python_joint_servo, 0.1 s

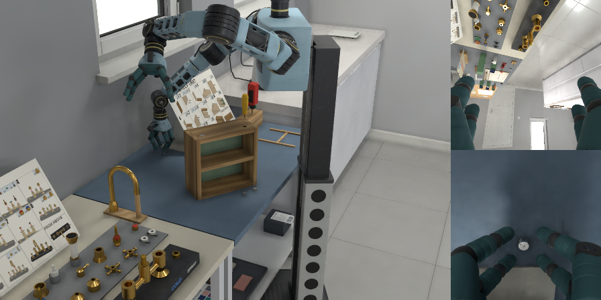R joints 58 29 -103 42 -89 50 -135, 516 -306 862, 1 0 -100, 88 -48 1, 24, tips 19 -20 131, 19 20 131, -19 20 131, -19 -20 131. L joints 130 39 -127 105 87 -108 46, 474 326 1326, 7 70 -71, -100 9 0, 112, tips 19 66 131, 19 -66 131, -19 -66 131, -19 65 132. Torso joints 931. Base. Camera 276 1850 1869, -2 -90 -43, -100 2 0
right.servo_j([1.009, 0.505, -1.799, 0.740, -1.562, 0.864, -2.351])
right.gripper.move(0.024)
right.move_thumb(0.019, -0.020, 0.131)
right.move_index(0.019, 0.020, 0.131)
right.move_middle(-0.019, 0.020, 0.131)
right.move_ring(-0.019, -0.020, 0.131)
left.servo_j([2.263, 0.687, -2.209, 1.839, 1.516, -1.888, 0.811])
left.gripper.move(0.112)
left.move_thumb(0.019, 0.066, 0.131)
left.move_index(0.019, -0.066, 0.131)
left.move_middle(-0.019, -0.066, 0.131)
left.move_ring(-0.019, 0.065, 0.132)
torso.move(0.931)
base.move(0.000, 0.000, 0.000)

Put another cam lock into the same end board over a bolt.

right.servo_j([0.999, 0.489, -1.796, 0.716, -1.557, 0.860, -2.361])
right.move_index(0.019, 0.021, 0.131)
left.gripper.move(0.111)
left.move_thumb(0.019, 0.065, 0.131)
left.move_ring(-0.019, 0.066, 0.131)
base.move(0.000, 0.000, 0.001)
